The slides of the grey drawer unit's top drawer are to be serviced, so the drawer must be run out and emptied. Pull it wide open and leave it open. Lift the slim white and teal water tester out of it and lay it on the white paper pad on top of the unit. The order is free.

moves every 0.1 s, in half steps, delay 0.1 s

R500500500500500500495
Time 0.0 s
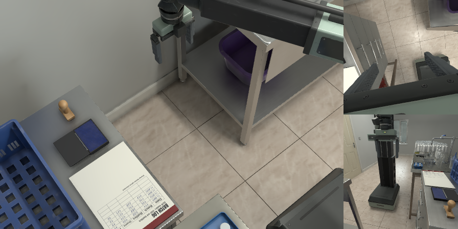C559 R489778472500600500580500560110e513711463

R496500492498500504500
R489498478492500508484
R480496461487500517500
R471492445483500525473
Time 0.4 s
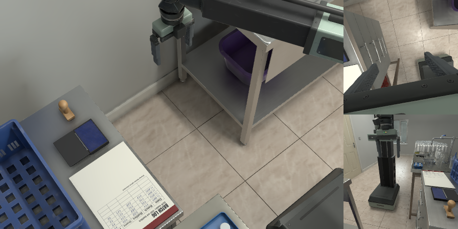C559 R488778469496600497580505560102e514711462

R469486435479502529500
R467480431477502529489
R465474432477500529500
R465470434477500531489
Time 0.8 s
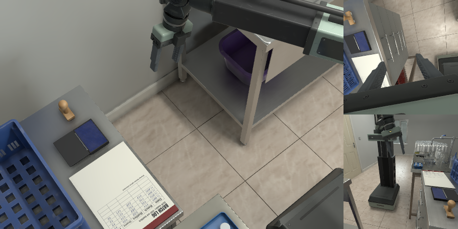C559 R481775456476595483577530557072e520711459

R467464433477500531500
R467458433477500529489
R467452433477500529500
R467448433477502531489
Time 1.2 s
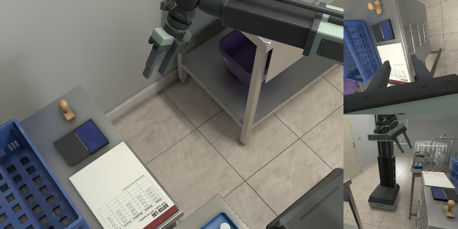C559 R474768441457584468568554550050e526711454

R467444435477502531500
R469440435477500531495
R473444443479500527500
R480456457483500521500
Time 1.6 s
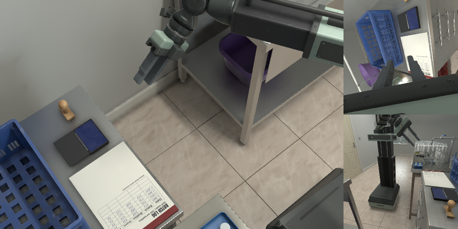C559 R467756428440567457554574540034e531711449

R487472475491500512500
R494486490496500506500
hold
hold
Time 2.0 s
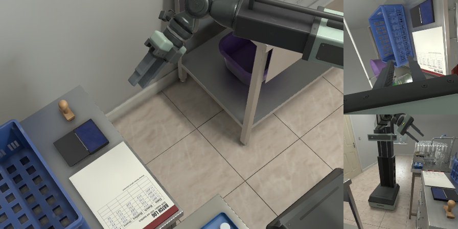C559 R465751423435560453548580535034e532711446

hold
R500504500
R502512500e500512502
R500522500e500522500
R500532500e500532500
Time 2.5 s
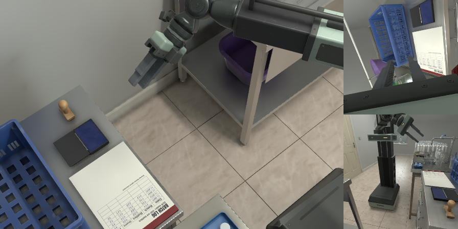C559 R465752423435560453548580535034e532712446

R500544500e498540500
R500554500e496544498
R500558500e494546498
R500556500e496546498
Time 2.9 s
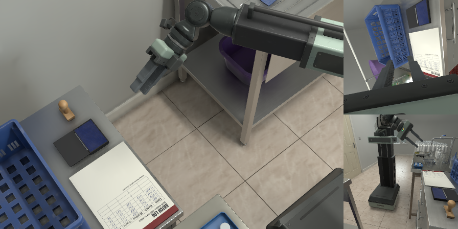C559 R465761423435560453549580536034e532721446

R500552500e498546500
R500552500e498546500
R500550500e500546500
R500550500e500544500
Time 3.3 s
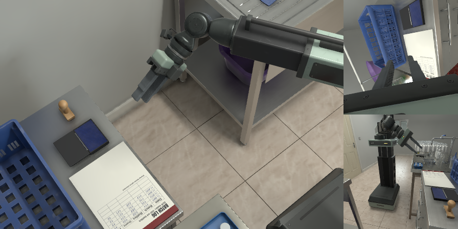C559 R465772423436561454549579536034e532731446

R500552500e498546500
R500552500e498544500
R502548500e500544502
R502550500e500546502
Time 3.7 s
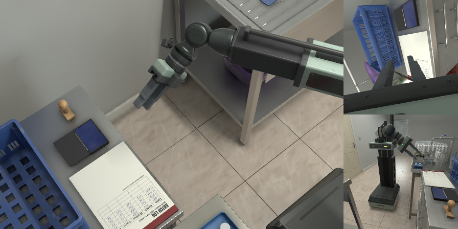C559 R465782423436561454549579536034e532741446

R500550500e498546500
R498550500e498544500
R500552500e498546500
R500550500e498546500
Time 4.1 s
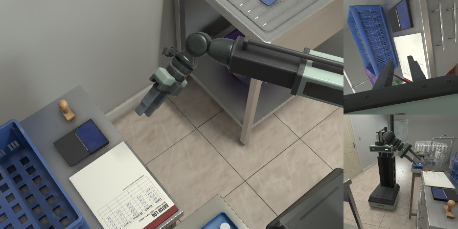C559 R465791423436561454549579536034e532751446

R500546500e500546502
R500536500e504544504
R502524502e504528504
hold
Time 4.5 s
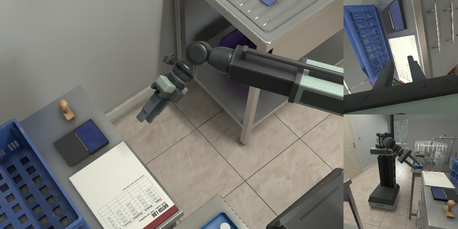C559 R465801423435560453548580535034e532760446

R500500500
hold
hold
hold
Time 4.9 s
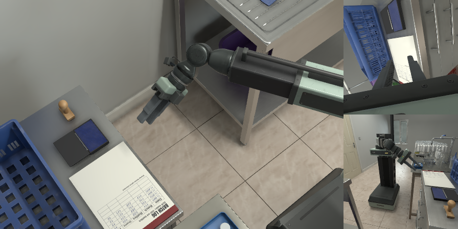C559 R465802423435560453548580535034e532762446

R500502500
R500508500e500510500
R500520500e500522500
R500532500e500534500
R500542500e498540500
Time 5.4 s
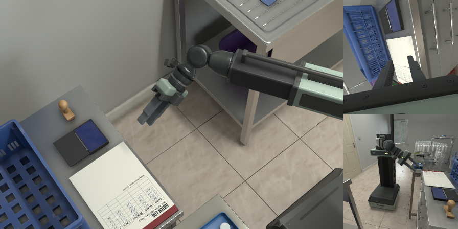C559 R465805423435560453548580535034e532764446

R500552500e498544498
R500560500e494546496
R500558500e496546498
R500552500e498544500
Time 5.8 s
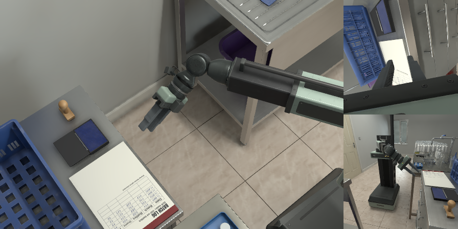C559 R465815423436561454549579536034e532773446

R500552500e498544500
R500550500e500546500
R500550500e500546500
R502548500e500544500
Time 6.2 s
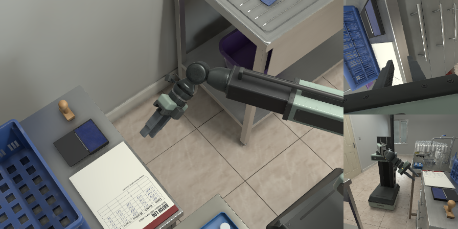C559 R465825423436561454549579536034e532783446

R502552500e500544500
R500550500e498546500
R498550500e498546500
R500550500e498546500
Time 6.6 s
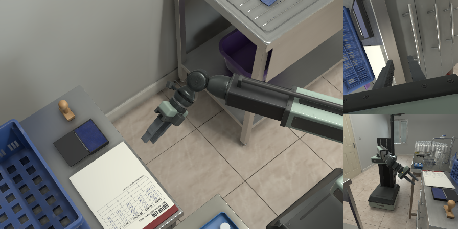C559 R465835423436561454549579536034e532793446

R500552500e498544500
R500550500e498546500
R500550500e498546500
R502546500e500544502
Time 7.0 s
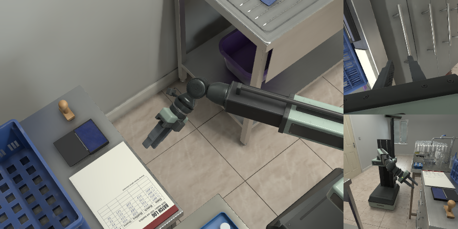C559 R465845423436561454549579536034e532803446

R500538500e504544504
R500526502e502532504
R500512500e500514502
hold
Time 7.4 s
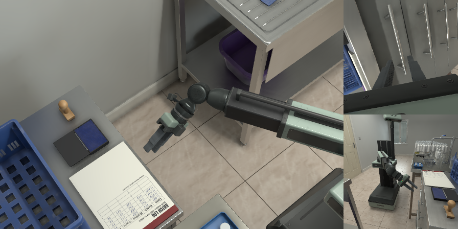C559 R465852423435560453548580535034e532812446

hold
hold
R494508490502500496500
R485520477506498490500
R474532465509498486500
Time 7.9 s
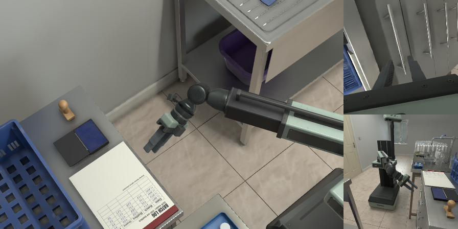C559 R464853422435560453549580536034e532812446

R468538461513498481497
R469540469515500481500
R473536477513500483500
R481526485509500488500
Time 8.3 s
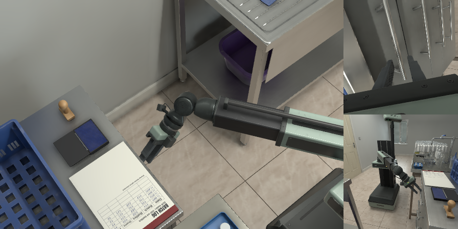C559 R458860415444571458558570542034e520812437

R488516493506500492500
R494508496504500496500
R498504498502500498500
hold
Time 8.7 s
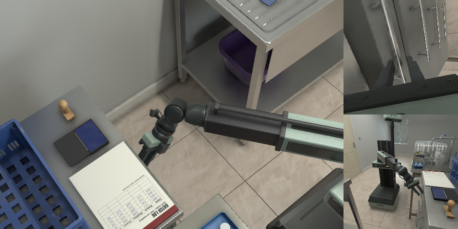C559 R455864413449577462562563546031e514812433

R500498500500500500469
hold
hold
R502500502
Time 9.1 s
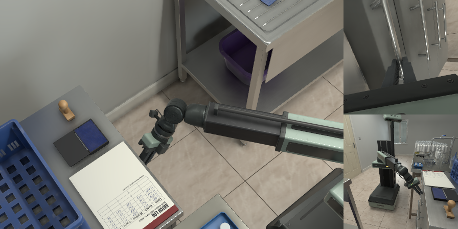C559 R455864413449577462562563546012e514812433

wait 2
R512500509
R525500519
R546500534
R568500551
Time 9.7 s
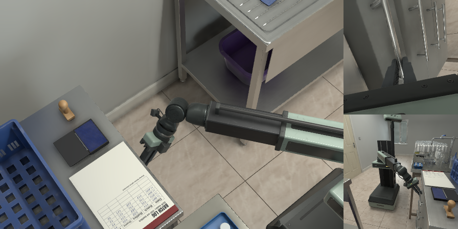C559 R457864414449577462562564546012e515812434

R587500564
R591500568
R593500568
R593500566
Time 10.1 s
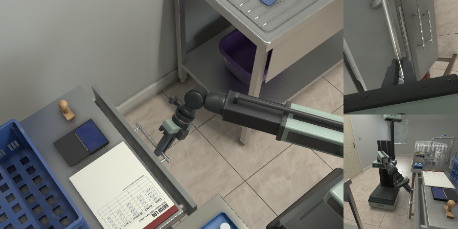C559 R474864427449577462561564546012e530812443

R593500566
R593500564
R595500564
R595500564
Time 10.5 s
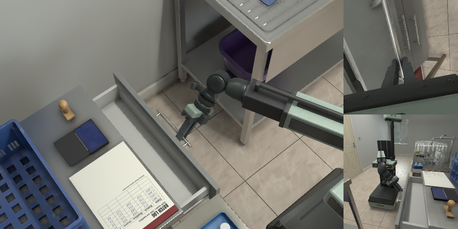C559 R493864442449577462562564546012e548812455

R595500564
R595500562
R595500560
R597500561
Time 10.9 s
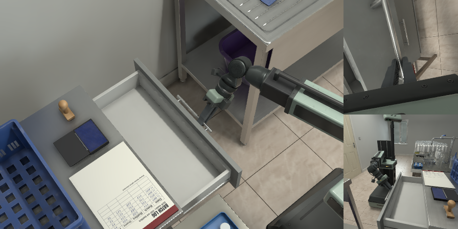C559 R512864457449577462562564546012e565812466

R595500560
R597500559
R597500557
R597500557
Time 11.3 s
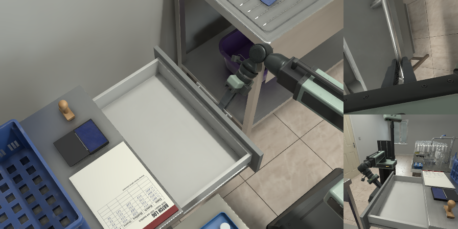C559 R531864471449577462562564546012e582812477

R588500550
R574500539
R555500523
R539500510498500496520
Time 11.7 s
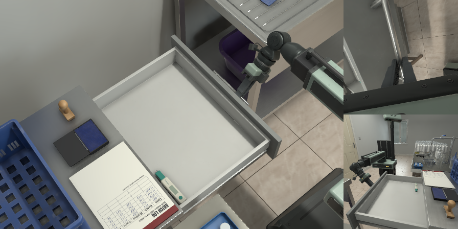C559 R546864483448577463562564546012e596812487

R524500499
hold
hold
hold
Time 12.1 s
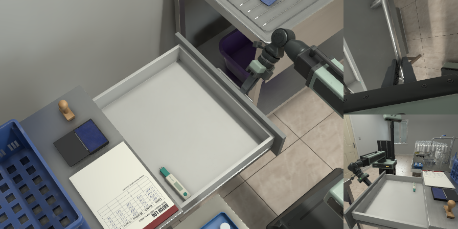C559 R550864485449577462562563546020e599812490

hold
R498500502500500500510
R506500506
R511500512
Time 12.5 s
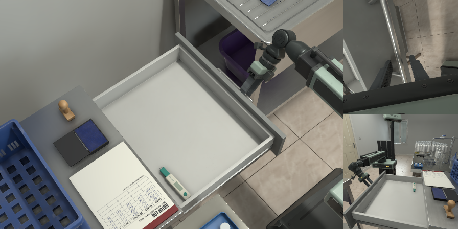C559 R550864484449577462562563546042e600812489

R508500508
R504500504
hold
hold
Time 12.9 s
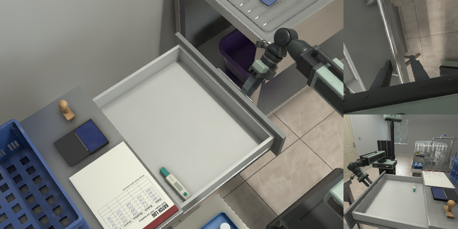C559 R552864485449577462562563546042e601812490

hold
R500492500e498492500
R500480500e498480500
R500466500e498466500
R500454500e500458502
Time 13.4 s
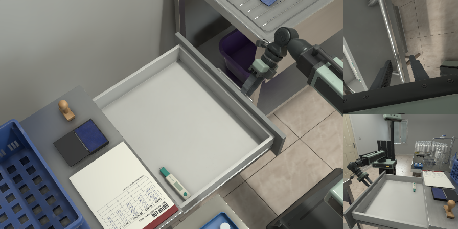C559 R552862485449577462562563546042e601810490

R500444500e504454504
R500442500e504454504
R500444500e502456502
R500448500e500454500
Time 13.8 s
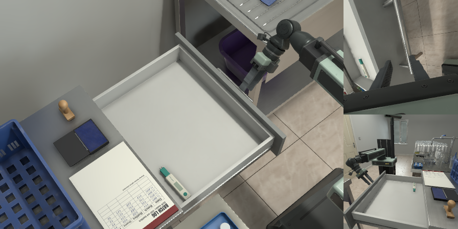C559 R552852485448576461562564545042e601801490

R500448500e500454500
R498448500e500456500
R500450500e500456500
R500450500e500456500
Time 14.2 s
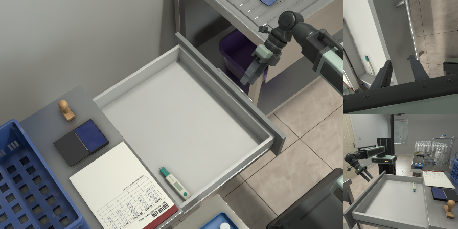C559 R552842485448576461561565545042e601791490

R500448500e500456500
R500450500e500456500
R500460500e496456496
R500476500e496470496
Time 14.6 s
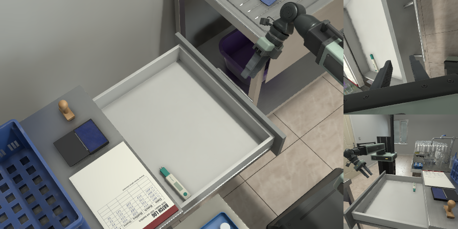C559 R552832485448577461562564545042e601781490

hold
R500500500
hold
hold
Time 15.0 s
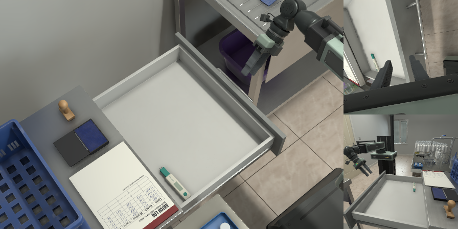C559 R552829485449577462562563546042e601777490

R487502485500500496500
R474508465498498490500
R457512442495498484500
R445514429493496480500
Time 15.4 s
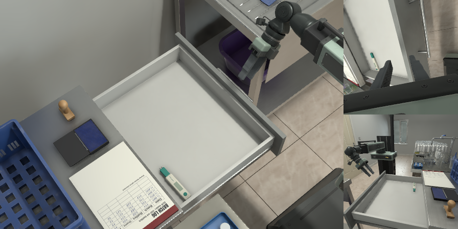C559 R548830480453579461565561546042e597777488

R438512419493496478500
R438512417493496478500
R440508417493496478500
R438506417493496478503
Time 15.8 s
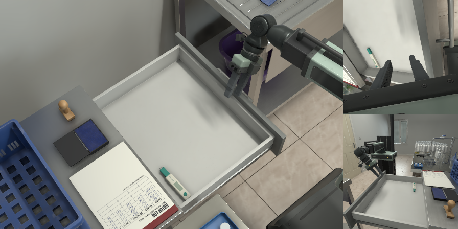C559 R535833463467584456573552545042e579777478

R438504417493498478500
R438502417493498478509
R438500417493496478500
R440498417493496478513
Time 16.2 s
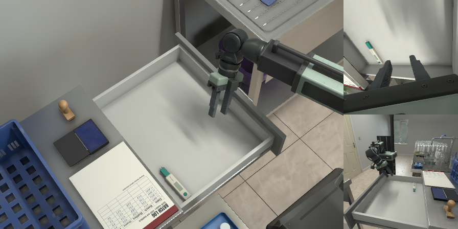C559 R522835445482585451580542544051e559777466

R440494417491496478500
R438492417491496478506
R436490419493496478500
R436488417493496478505
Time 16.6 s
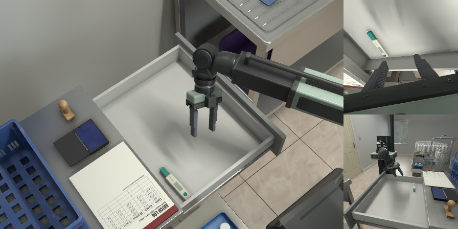C559 R509834427498584446584530545063e537777455

R438486419491498478500
R438486419491498480503
R436484419491498478500
R438482423491496478500
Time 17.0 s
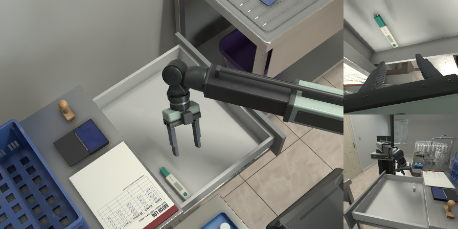C559 R496831410513581443587519545071e515777444

R451484438493496484500
R466486458496498490500
R483492479498500494500
R494496492
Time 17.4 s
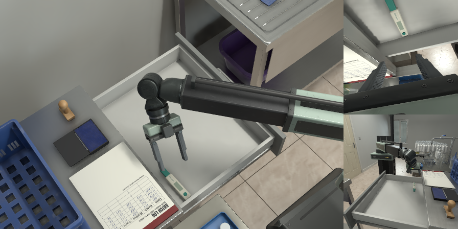C559 R486829398523576440588510547071e497777434

hold
hold
R500500502
R500508502e502508502
R500520500e502520500
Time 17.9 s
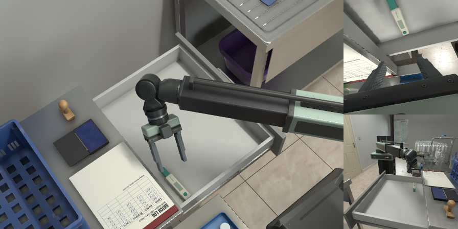C559 R486829398523576440588510546071e495777434

R500536500e502534498
R500550500e504544496
R500560500e506546494
R502558500e506546494
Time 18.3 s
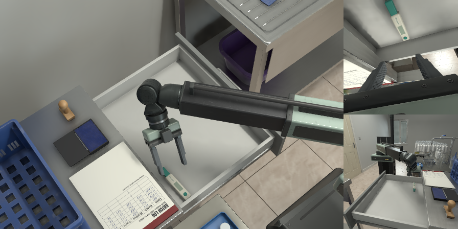C559 R486837398523577440588510547071e496784434

R502554500e504544498
R500552500e502544500
R498550500e500546500
R500548500e500544500
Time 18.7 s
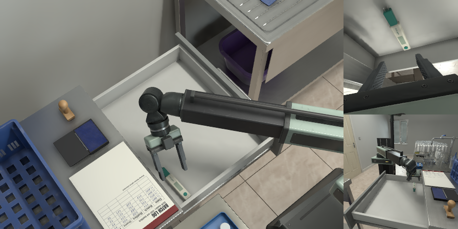C559 R486847398523578441588510547071e496794433

R500550500e502544500
R500544500e500544502
R500532500e498538506
R500516500e500520504
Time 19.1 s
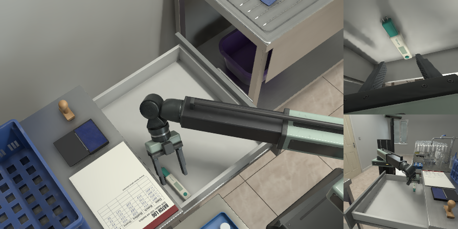C559 R486856398523577440588510547071e496804433

hold
hold
hold
hold
R500508502506500500497
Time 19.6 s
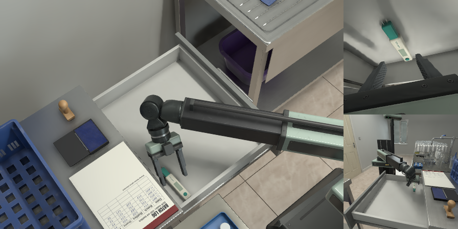C559 R486857398523576440588510546071e496806434

R498518506512500499500
R498528508522500499500
R498534510530502501500
R500538504532502504500
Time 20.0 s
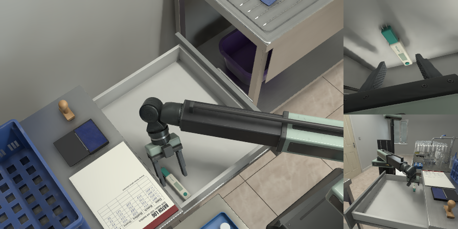C559 R486861399524581446588506547071e495807431

R502536498530500509484
R502528496525500511500
R502516496516500509500
R502508498508500506500
